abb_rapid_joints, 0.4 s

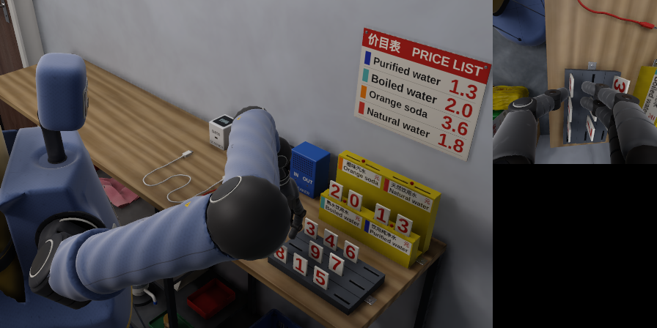R joints 138 37 -111 131 -67 27 150, 570 -109 955, 11 7 -99, 82 56 13, 22, tips 0 -23 177, 15 21 178, -15 22 178. Torso joints 443. Base. Camera 288 -1150 1884, 15 82 -55, 98 -18 -1
MoveAbsJ [137.7,36.5,-111.3,131.0,-67.4,27.0,150.2], vmax, fine, tool0;
g_MoveTo 21.6;
Set_thumb [0.0,-22.7,176.7];
Set_index [15.2,21.3,178.3];
Set_middle [-15.2,21.5,177.7];
Set_torso [443.0];
Set_base [0.0,0.0,0.0];

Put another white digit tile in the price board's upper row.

MoveAbsJ [136.9,36.1,-111.9,131.1,-67.1,26.5,150.4], vmax, fine, tool0;
g_MoveTo 21.5;
Set_thumb [0.0,-22.6,176.8];
Set_index [15.2,21.6,178.4];
Set_middle [-15.2,21.6,177.7];
Set_base [0.1,-0.1,0.0];
